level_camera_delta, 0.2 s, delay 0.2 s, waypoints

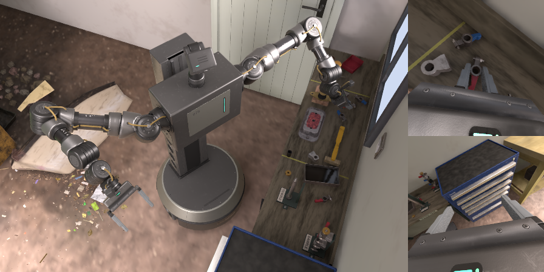R -278 1226 463, 64 53 -56, -69 6 -72, 110. L 709 1541 1178, 68 73 5, 8 0 -100, 25. Base. Camera 1560, -3 84 54, 100 4 0

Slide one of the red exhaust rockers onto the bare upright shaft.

R500499500 L500488499500500500493 B500500500
